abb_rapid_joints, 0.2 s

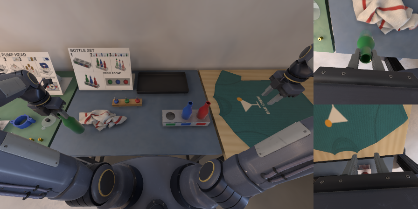R joints 33 17 -2 74 -16 77 -123, 402 -529 272, 0 0 -100, -100 0 0, 42. L joints 2 7 -34 103 -15 60 -29, 337 454 218, -1 0 -100, 1 -100 0, 27. Torso joints 570. Base. Head 0 55. Camera 44 0 733, 57 0 -82, 0 -100 0
T_ROB_R: MoveAbsJ [32.8,17.4,-2.2,74.1,-16.2,77.3,-122.9], vmax, fine, tool0;
T_ROB_R: g_MoveTo 41.6;
T_ROB_L: MoveAbsJ [2.3,7.0,-34.0,102.6,-14.5,60.5,-29.2], vmax, fine, tool0;
T_ROB_L: g_MoveTo 27.3;
Set_torso [570.1];
Set_base [0.0,0.0,0.0];
Set_head [-0.1,55.1];

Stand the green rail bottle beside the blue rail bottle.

T_ROB_R: MoveAbsJ [32.8,17.5,-2.3,74.0,-16.2,77.3,-122.9], vmax, fine, tool0;
T_ROB_L: MoveAbsJ [-2.6,2.4,-31.1,101.3,-18.0,67.9,-22.3], vmax, fine, tool0;
T_ROB_L: g_MoveTo 0.0;
Set_base [0.1,0.0,0.0];
Set_head [0.1,55.0];
